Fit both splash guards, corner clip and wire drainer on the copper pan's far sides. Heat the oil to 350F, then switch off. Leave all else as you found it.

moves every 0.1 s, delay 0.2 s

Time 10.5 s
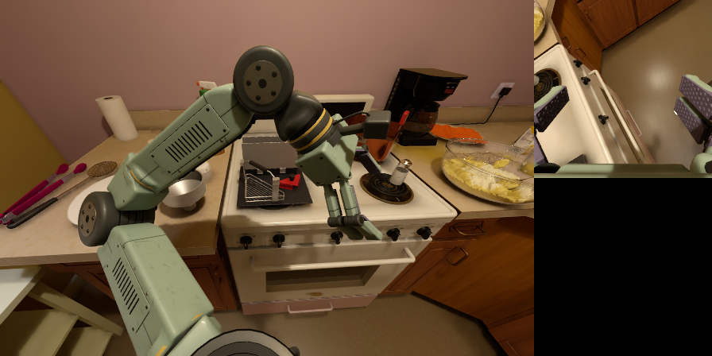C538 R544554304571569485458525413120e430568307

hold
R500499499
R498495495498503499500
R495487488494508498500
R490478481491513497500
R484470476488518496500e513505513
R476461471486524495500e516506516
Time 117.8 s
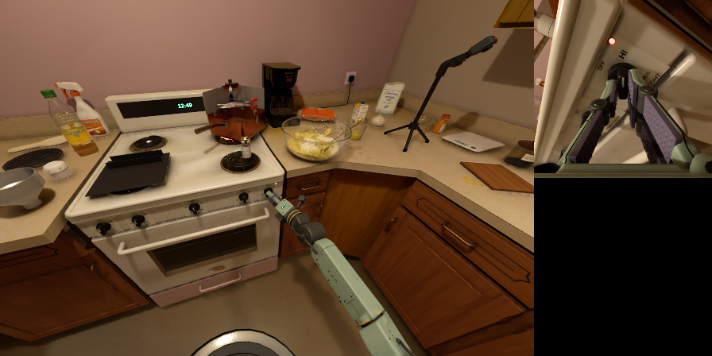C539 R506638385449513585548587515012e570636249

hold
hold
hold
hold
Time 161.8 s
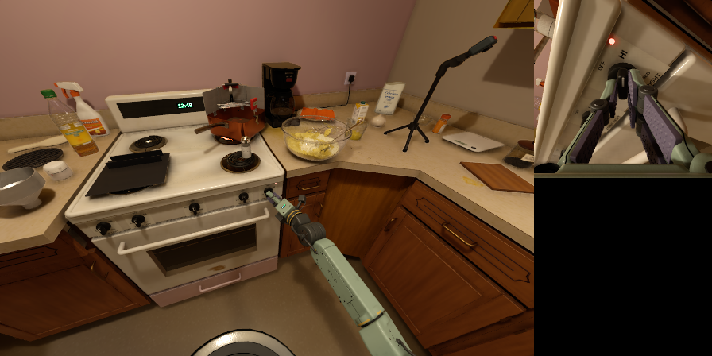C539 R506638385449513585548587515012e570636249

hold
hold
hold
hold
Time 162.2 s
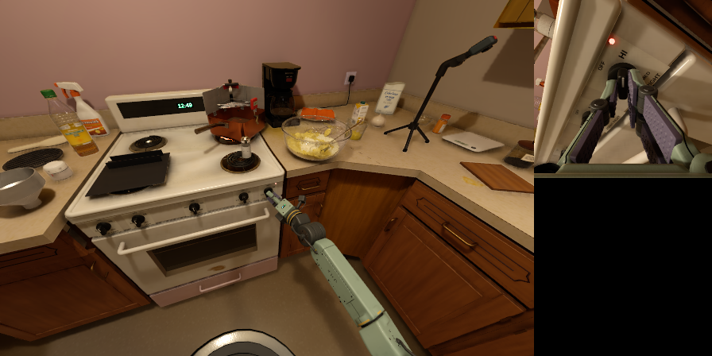C539 R506638385449513585548587515012e570636249

hold
hold
hold
hold
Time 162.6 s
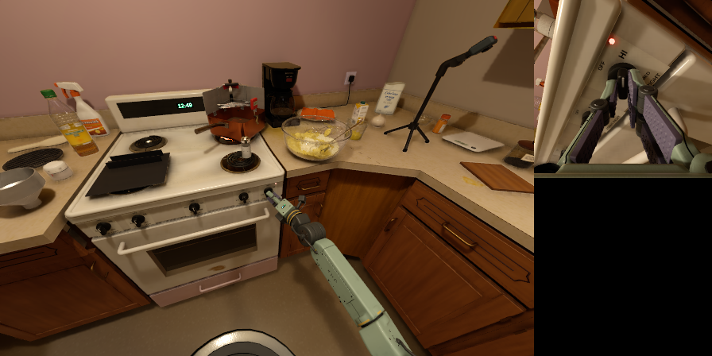C539 R506638385449513585548587515012e570636249

hold
hold
hold
hold
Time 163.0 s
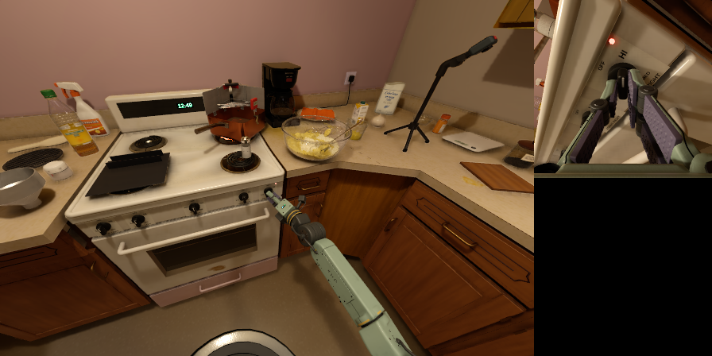C539 R506638385449513585548587515012e570636249

hold
hold
hold
hold
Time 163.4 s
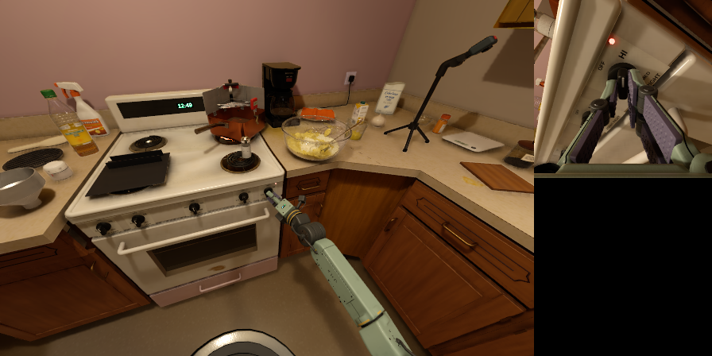C539 R506638385449513585548587515012e570636249

hold
hold
hold
hold
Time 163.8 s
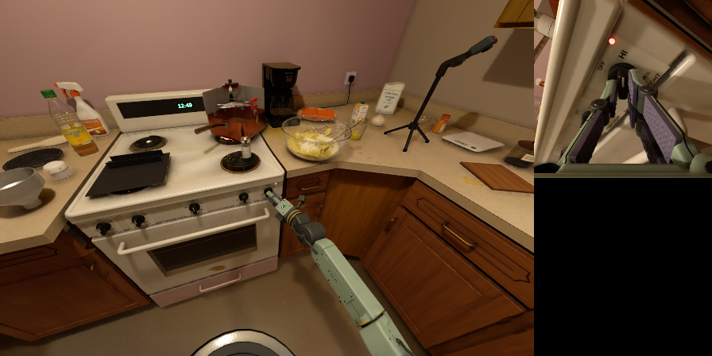C539 R506638385449513585548587515012e570636249

hold
hold
hold
hold
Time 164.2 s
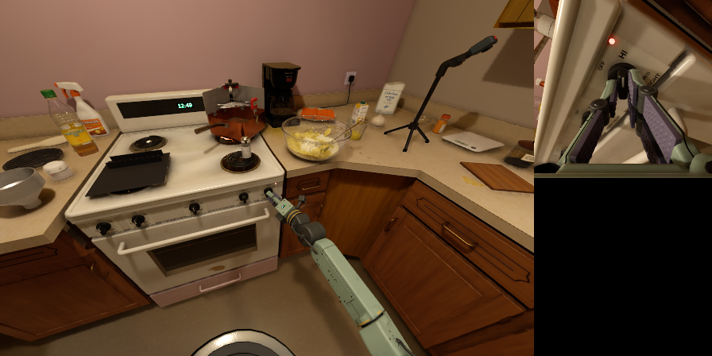C539 R506638385449513585548587515012e570636249

hold
hold
hold
hold
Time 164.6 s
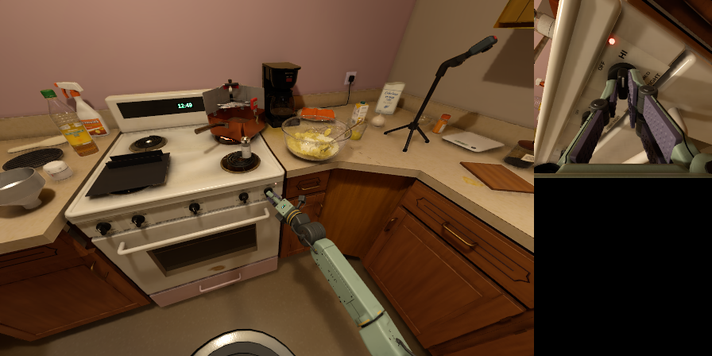C539 R506638385449513585548587515012e570636249

hold
hold
hold
hold
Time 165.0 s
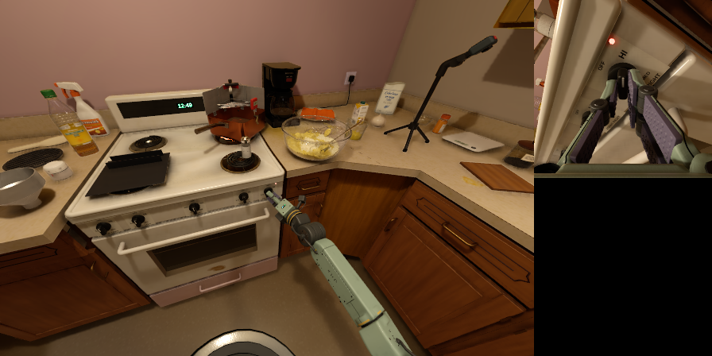C539 R506638385449513585548587515012e570636249

hold
hold
hold
hold
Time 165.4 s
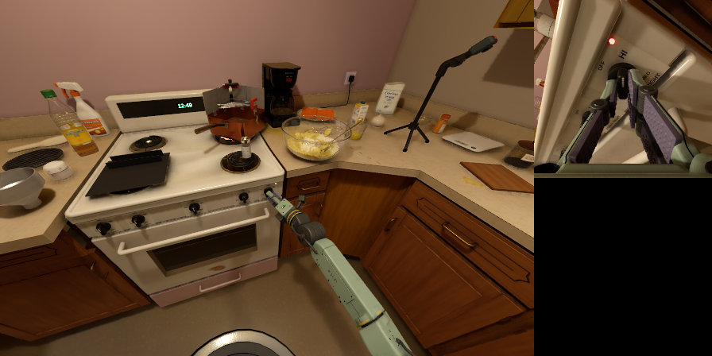C539 R506638385449513585548587515012e570636249

hold
hold
hold
hold
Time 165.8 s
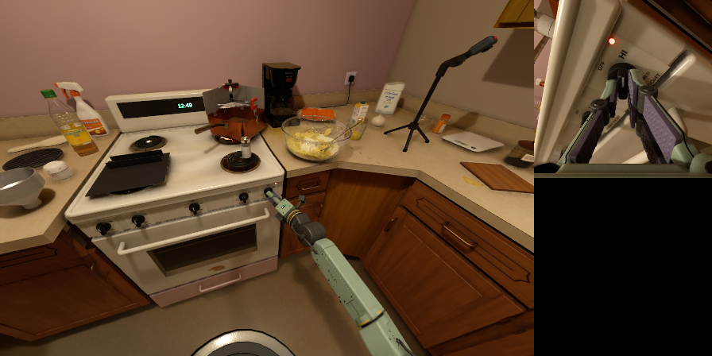C539 R506638385449513585548587515012e570636249

hold
hold
hold
hold
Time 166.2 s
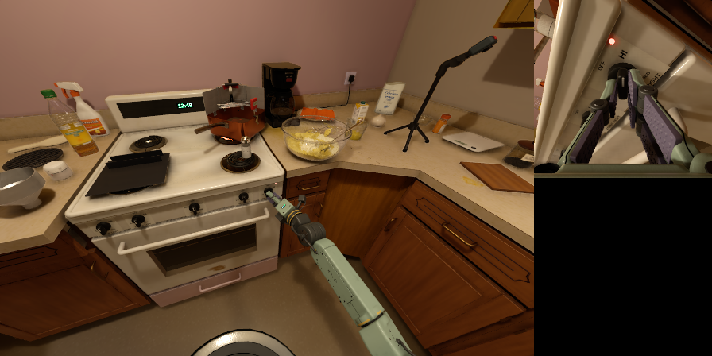C539 R506638385449513585548587515012e570636249

hold
hold
hold
hold
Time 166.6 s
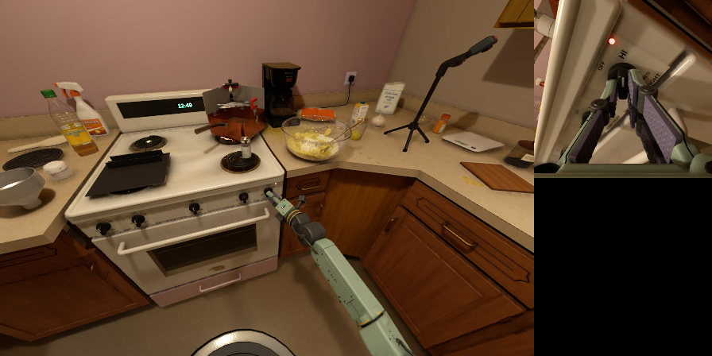C539 R506638385449513585548587515012e570636249

hold
hold
hold
hold
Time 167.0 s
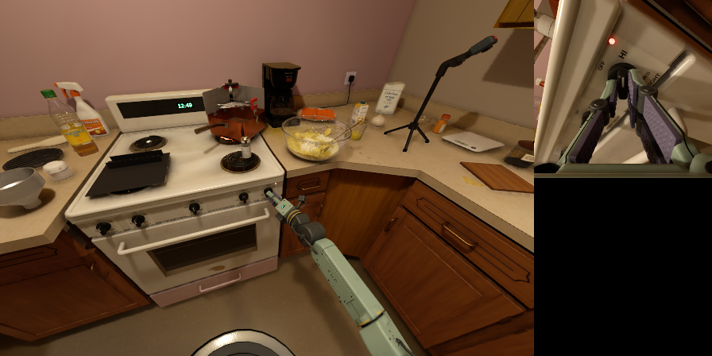C539 R506638385449513585548587515012e570636249

hold
hold
hold
hold
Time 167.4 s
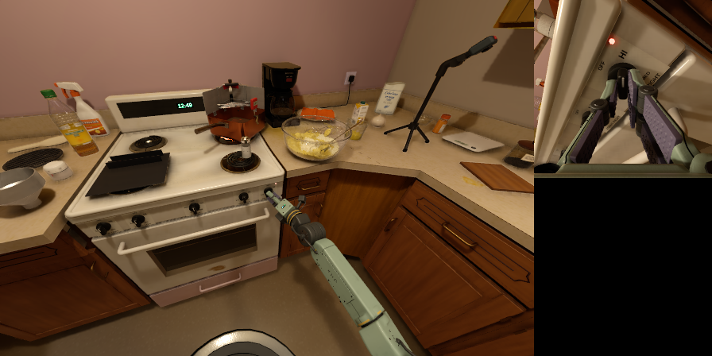C539 R506638385449513585548587515012e570636249

hold
hold
hold
hold
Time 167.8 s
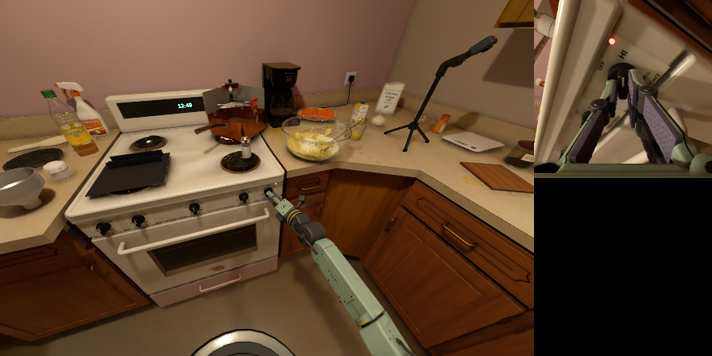C539 R506638385449513585548587515012e570636249

hold
hold
hold
hold
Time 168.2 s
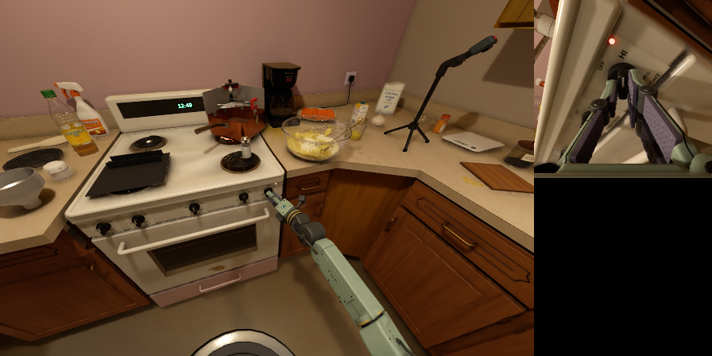C539 R506638385449513585548587515012e570636249

hold
hold
hold
hold
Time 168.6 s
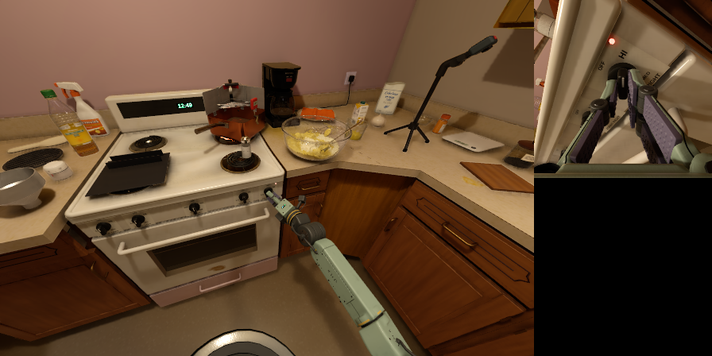C539 R506638385449513585548587515012e570636249

hold
hold
hold
hold
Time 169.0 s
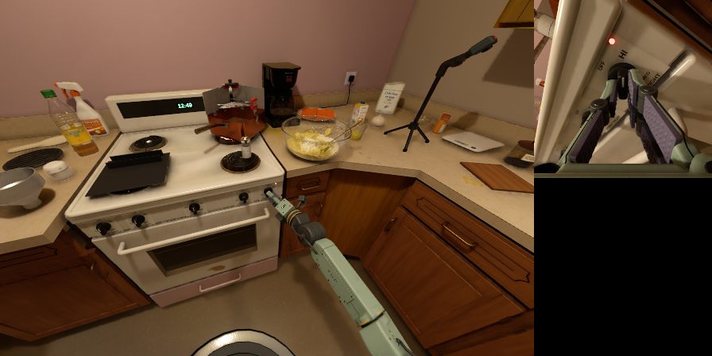C539 R506638385449513585548587515012e570636249

hold
hold
hold
hold
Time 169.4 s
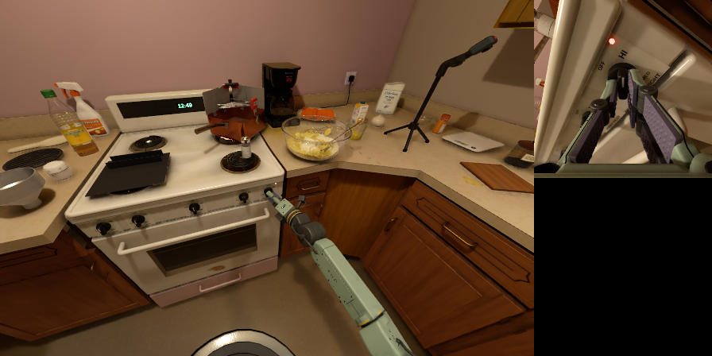C539 R506638385449513585548587515012e570636249

hold
hold
hold
hold
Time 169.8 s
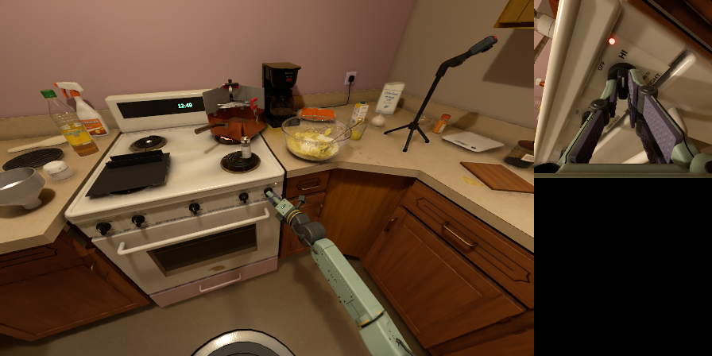C539 R506638385449513585548587515012e570636249

hold
hold
hold
hold
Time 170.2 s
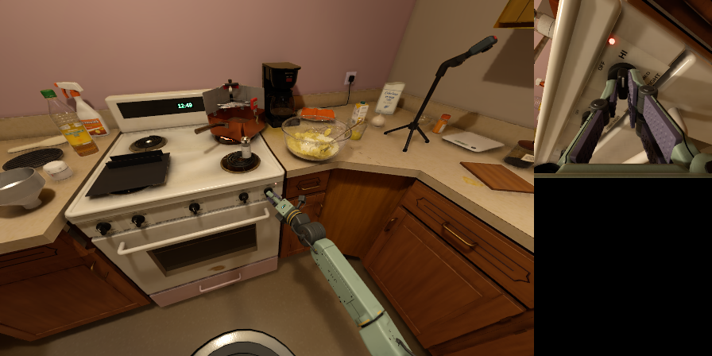C539 R506638385449513585548587515012e570636249

hold
hold
hold
hold
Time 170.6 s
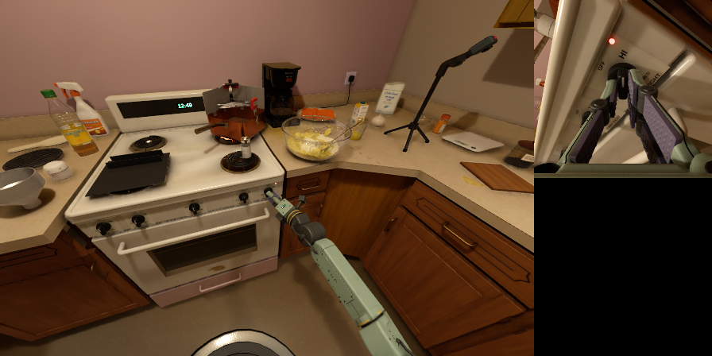C539 R506638385449513585548587515012e570636249

hold
hold
hold
hold
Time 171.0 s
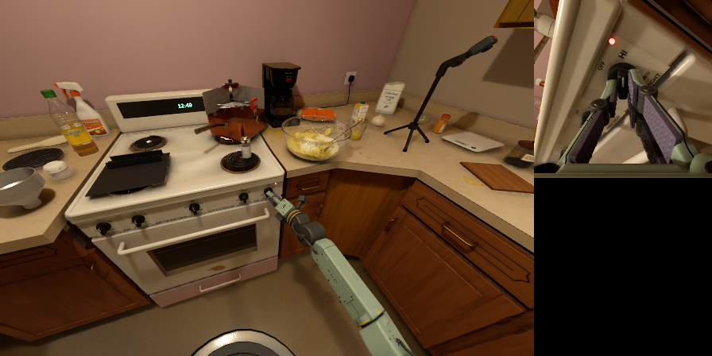C539 R506638385449513585548587515012e570636249

hold
hold
hold
hold
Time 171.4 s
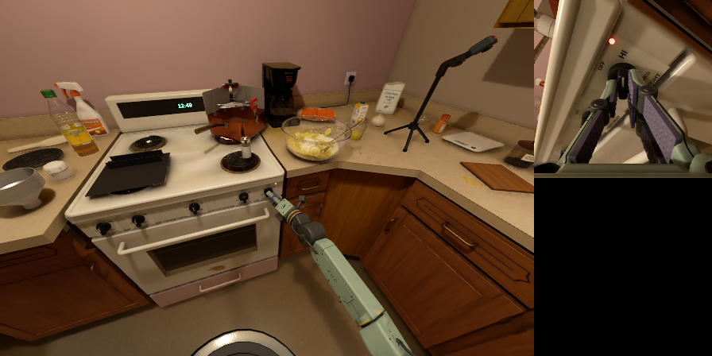C539 R506638385449513585548587515012e570636249

hold
hold
hold
hold
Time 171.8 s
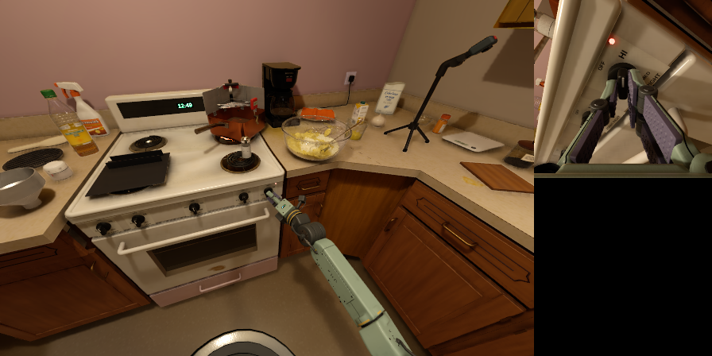C539 R506638385449513585548587515012e570636249

hold
hold
hold
hold
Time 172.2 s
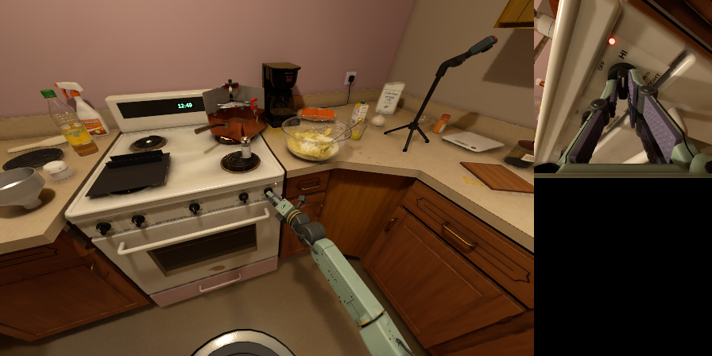C539 R506638385449513585548587515012e570636249

hold
hold
hold
hold
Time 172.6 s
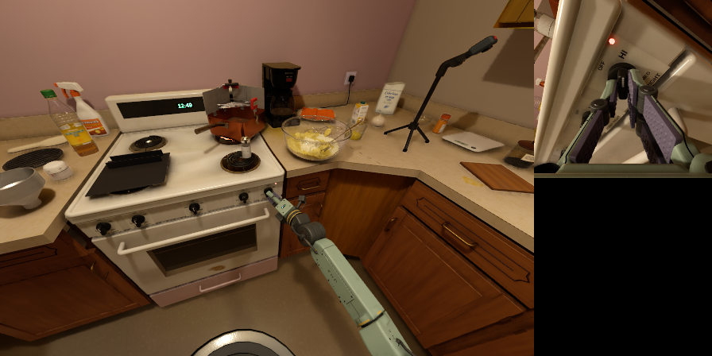C539 R506638385449513585548587515012e570636249

hold
hold
hold
hold
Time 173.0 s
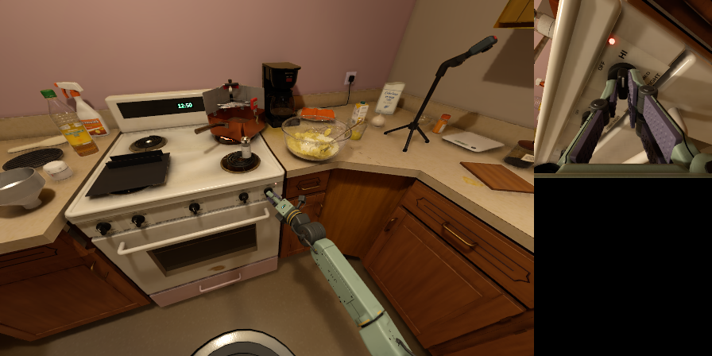C539 R506638385449513585548587515012e570636249

hold
hold
hold
hold
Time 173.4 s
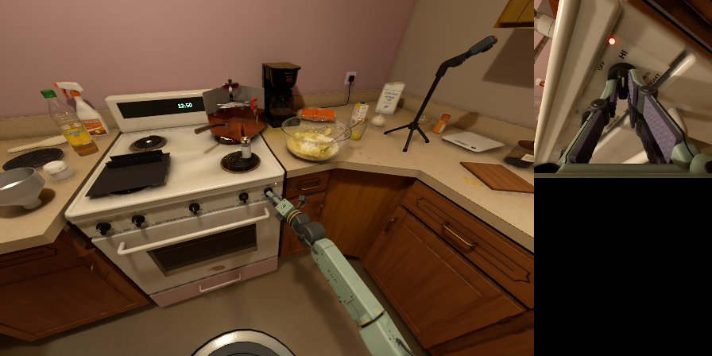C539 R506638385449513585548587515012e570636249

hold
hold
hold
hold
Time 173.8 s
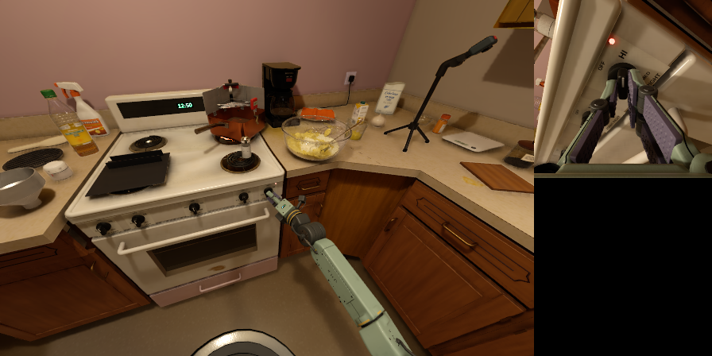C539 R506638385449513585548587515012e570636249

hold
hold
hold
hold
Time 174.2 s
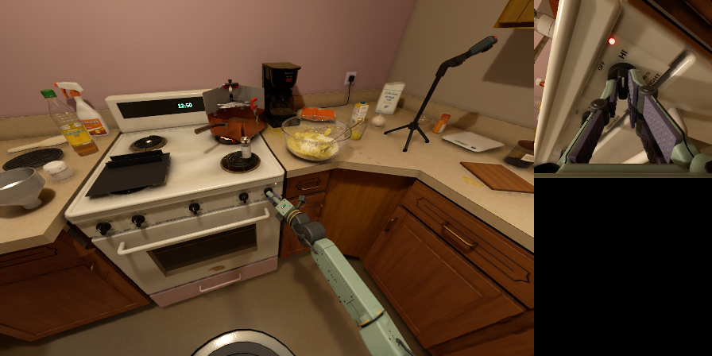C539 R506638385449513585548587515012e570636249

hold
hold
hold
hold
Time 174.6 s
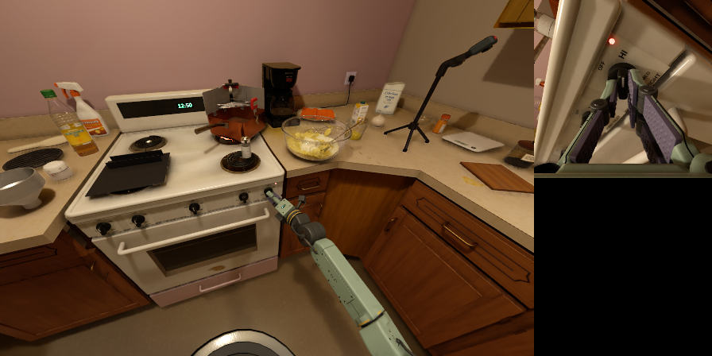C539 R506638385449513585548587515012e570636249

hold
hold
hold
hold
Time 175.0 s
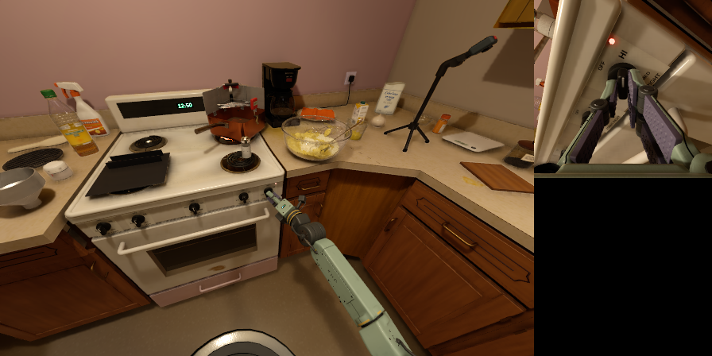C539 R506638385449513585548587515012e570636249

hold
hold
hold
hold
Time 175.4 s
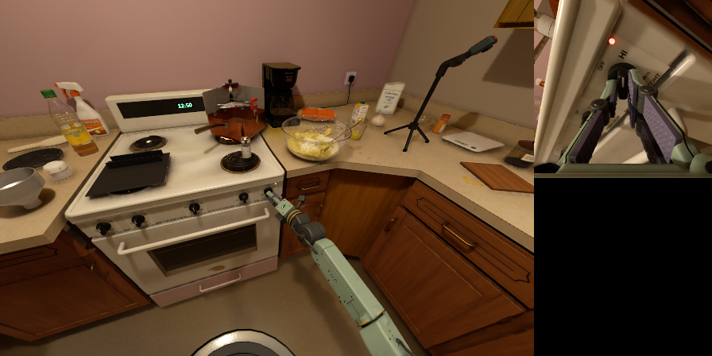C539 R506638385449513585548587515012e570636249

hold
hold
hold
hold
